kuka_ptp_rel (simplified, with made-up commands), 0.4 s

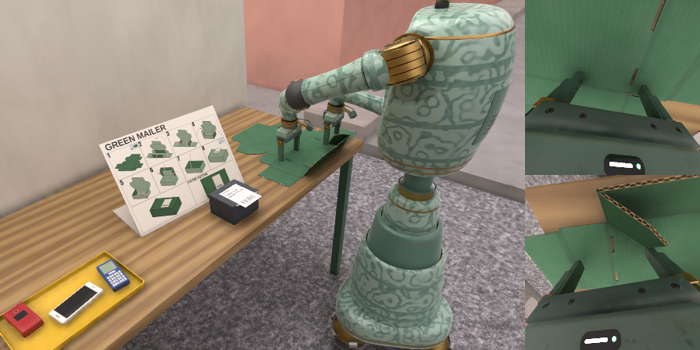R joints 16 -3 -19 94 46 -128 57, 415 -118 33, 6 1 -100, -13 99 0, 110. L joints 69 12 -102 61 96 -75 77, 496 83 15, 1 0 -100, -1 100 0, 99. Torso joints 410. Base. Camera -295 1218 764, 54 -66 -53, -78 -63 -2

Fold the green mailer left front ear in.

R: PTP_REL {A1 -8.23, A2 8.73, A3 -11.95, A4 10.38, A5 -20.25, A6 26.41, A7 3.65}
L: PTP_REL {A1 -0.05, A2 -0.11, A3 0.05, A4 -0.30, A5 0.09, A6 0.01, A7 -0.22}
L: GRIP(100.0)
